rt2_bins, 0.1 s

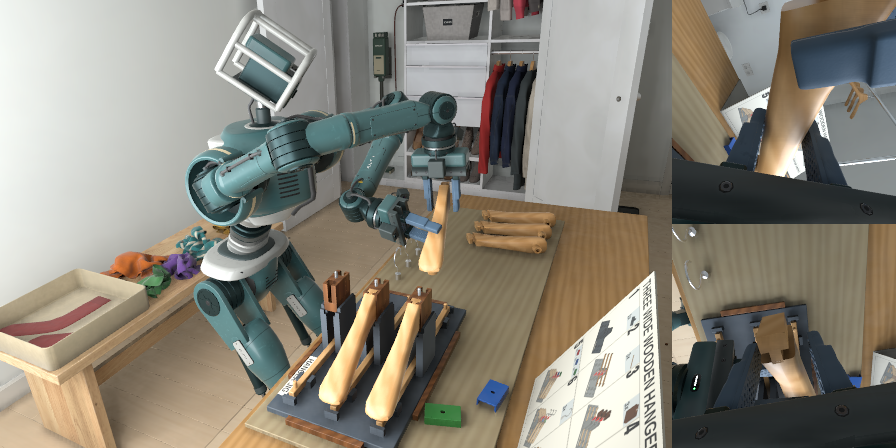R 527 -68 260, 7 6 -100, 99 10 8, 44. L 534 -135 220, 98 -17 -11, 1 -49 87, 34. Base. Camera 837 -1083 678, -45 80 -40, 88 47 -6

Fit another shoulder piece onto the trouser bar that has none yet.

0 128 128 128 128 129 128 245 128 128 128 128 128 128 197 128 128 128
